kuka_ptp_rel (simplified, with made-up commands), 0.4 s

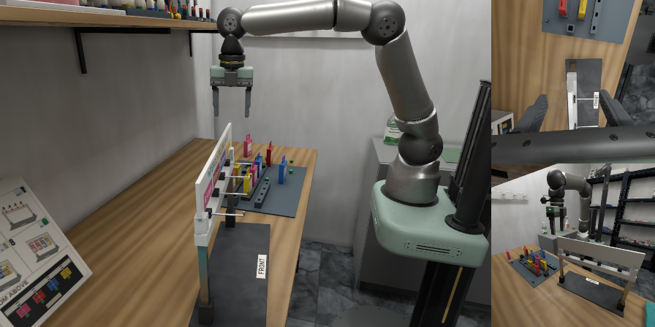R joints -36 26 -27 73 11 83 86, 568 166 369, 2 -1 -100, -97 -23 -1, 72. Torso joints 519. Base. Camera 306 994 573, 24 -89 -38, -96 -26 1

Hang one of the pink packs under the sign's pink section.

PTP_REL {A1 7.90, A2 -1.19, A3 -0.88, A4 4.86, A5 -0.50, A6 -4.93, A7 -12.79}
